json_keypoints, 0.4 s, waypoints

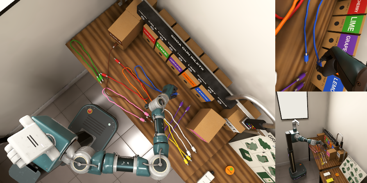R 598 -383 71, 31 -68 -67, 77 59 -23, 4, tips 17 33 124, 16 60 126, 7 45 62, -10 44 56, -22 42 51. Base. Camera 384 -238 1338, 7 4 -100, 56 -83 1
{"arm": {"points": [561.1, -301.9, 151.6, 588.9, -390.2, 74.2, 607.9, -375.8, 68.5], "thumb": [16.7, 32.9, 123.8], "index": [15.5, 59.9, 126.2], "middle": [6.9, 44.8, 62.4], "ring": [-9.9, 43.5, 55.6], "little": [-22.2, 42.1, 50.9]}, "base": [0.0, 0.0, 0.000]}

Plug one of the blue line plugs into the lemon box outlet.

{"arm": {"points": [540.6, -345.1, 156.9, 599.6, -418.9, 82.3, 608.1, -402.2, 75.2], "thumb": [17.0, 48.7, 118.3], "index": [18.5, 41.6, 119.8], "middle": [6.8, 44.6, 62.6], "ring": [-10.3, 43.0, 55.7], "little": [-21.9, 42.1, 51.1]}}
